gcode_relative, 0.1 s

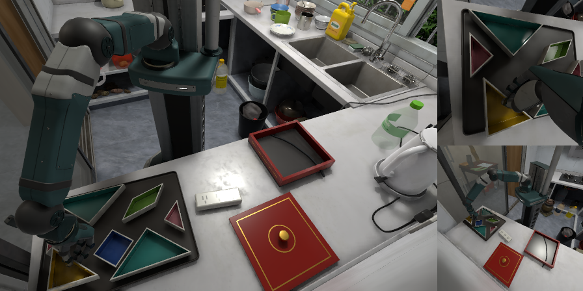R 705 -64 825, 58 -17 -80, -77 22 -60, 4, tips 15 38 124, 21 56 125, 4 57 125. Base. Camera 809 308 1494, -65 -6 -76, -15 99 5

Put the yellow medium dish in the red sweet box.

G91 G1 X-3.2 Y2.8 Z13.2 A0.0 B-0.1 C-0.5 S0.0
